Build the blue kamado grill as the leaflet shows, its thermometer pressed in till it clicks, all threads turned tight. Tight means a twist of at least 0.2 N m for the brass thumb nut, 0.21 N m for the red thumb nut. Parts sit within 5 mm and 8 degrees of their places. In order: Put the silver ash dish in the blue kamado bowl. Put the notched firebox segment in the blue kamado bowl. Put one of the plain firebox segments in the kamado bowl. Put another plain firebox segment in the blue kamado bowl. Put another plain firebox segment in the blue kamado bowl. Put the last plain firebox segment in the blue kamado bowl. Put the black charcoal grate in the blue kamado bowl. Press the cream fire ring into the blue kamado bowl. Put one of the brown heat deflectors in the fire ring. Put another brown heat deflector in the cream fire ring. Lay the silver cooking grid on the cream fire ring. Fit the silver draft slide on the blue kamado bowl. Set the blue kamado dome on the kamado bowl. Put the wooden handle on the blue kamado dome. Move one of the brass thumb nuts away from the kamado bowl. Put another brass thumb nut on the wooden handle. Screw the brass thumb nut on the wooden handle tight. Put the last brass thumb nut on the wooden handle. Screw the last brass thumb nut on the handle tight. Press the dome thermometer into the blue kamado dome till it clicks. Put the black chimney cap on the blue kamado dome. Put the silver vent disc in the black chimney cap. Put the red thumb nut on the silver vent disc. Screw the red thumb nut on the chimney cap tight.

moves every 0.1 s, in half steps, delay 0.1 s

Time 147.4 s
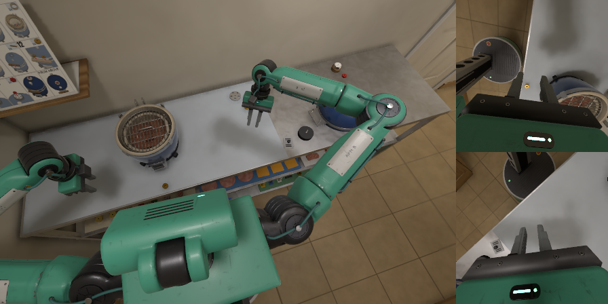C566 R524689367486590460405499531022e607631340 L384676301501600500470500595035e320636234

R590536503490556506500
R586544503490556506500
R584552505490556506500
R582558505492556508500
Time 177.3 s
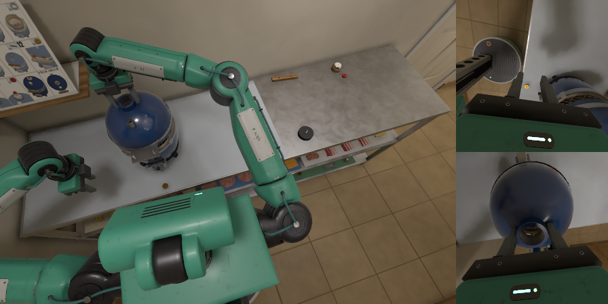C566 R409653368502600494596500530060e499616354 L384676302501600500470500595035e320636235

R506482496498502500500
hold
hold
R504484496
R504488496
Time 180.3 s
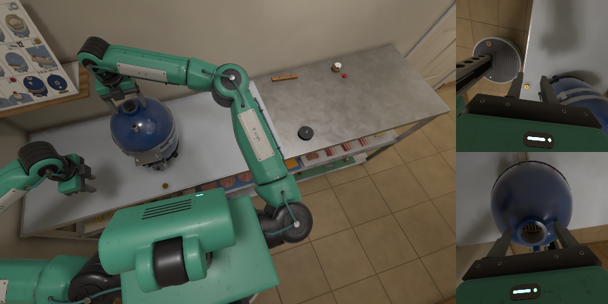C566 R409659367502600493596500529088e499619356 L384676301501600500470500595035e320636235

R504462498
R504472498
R504484500
hold
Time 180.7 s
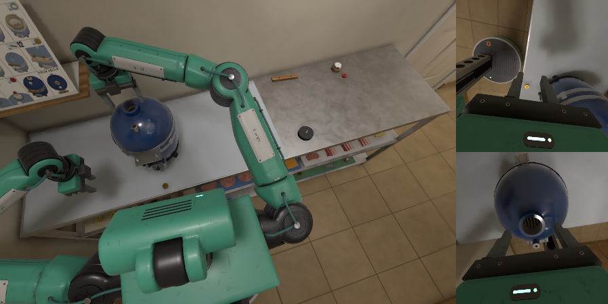C566 R410653367502600493596500529088e498616354 L384676301500600500470500595035e320636235

hold
hold
B499498503
B497491511
B494481523
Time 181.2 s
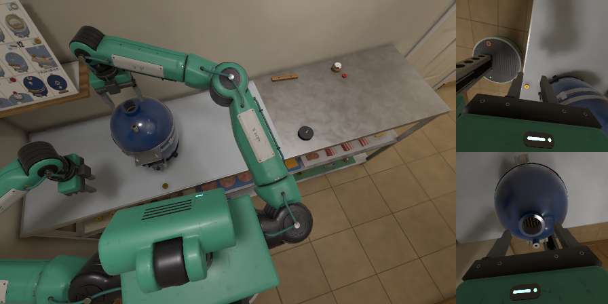C566 R409653367503600493596500529088e498616354 L384676301501600500470500595035e321636234

B490470535
B488461545
B486453554
B484446563
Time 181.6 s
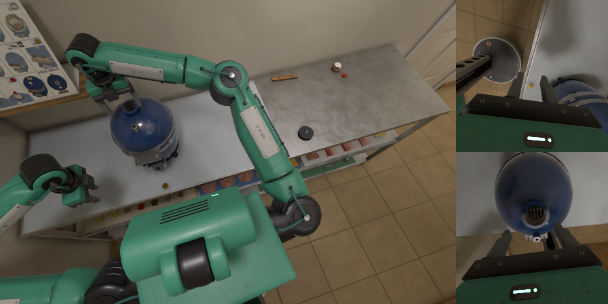C566 R409653361503600493593499536088e500616355 L388676293501600500462500593035e334635219

B483441570
B482437574
B482435576
R504498500 B482434577
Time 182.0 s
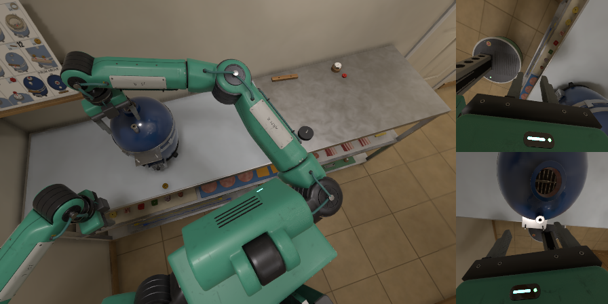C566 R412652343505600494583500556088e501616357 L407676272501600500443500582035e366635190

B482436575
B483439571
B484444565
B486451558
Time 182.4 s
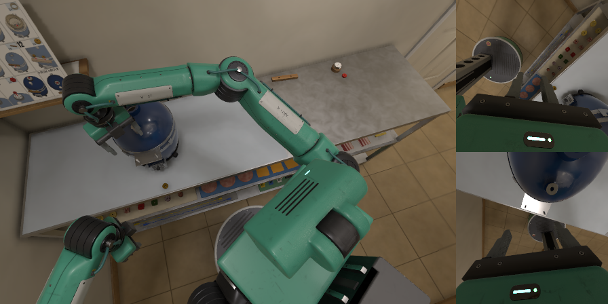C566 R418652327506600495568500573088e501616360 L429675257500600500426500567035e407636167

B487459549
B490467539
B493477528
B496487516
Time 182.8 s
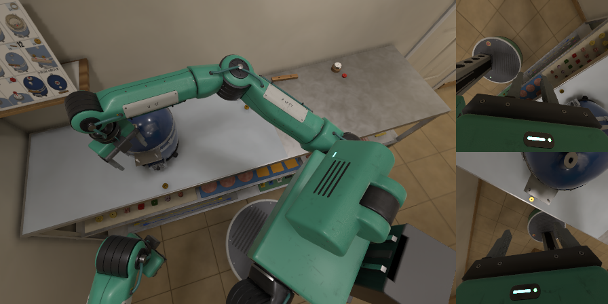C566 R424652317506600496556500583088e501616361 L446676249500600500417500556035e438636157

hold
hold
hold
hold
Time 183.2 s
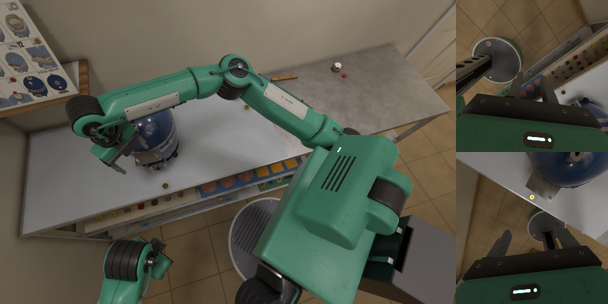C566 R425653315507600496554500584088e501616362 L448676248501600500415500553035e444636156

hold
hold
hold
hold
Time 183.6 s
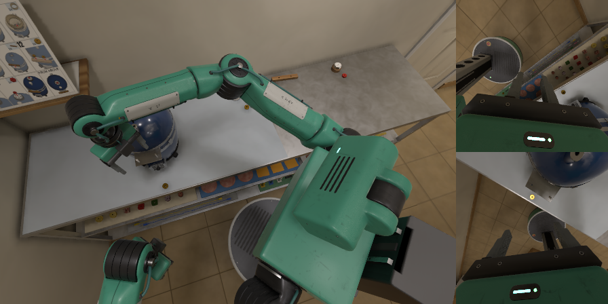C566 R425652315507600496554500584088e502616362 L449676248500600500415500553035e444636156

hold
hold
R522506520500508502460
R543516541500518502460
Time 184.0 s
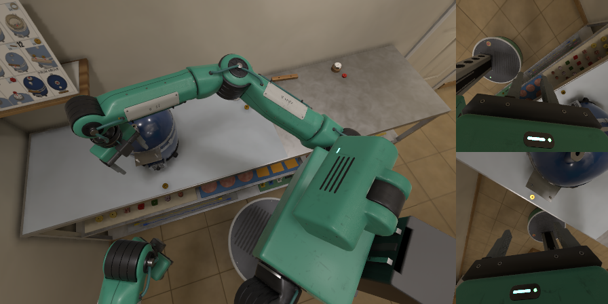C566 R425652315507600496554500584088e501616362 L448676248501600500415500553035e444636156

R561524563498526502460
R571530573498532502500
R577534577498534502500
R577532575498534502500
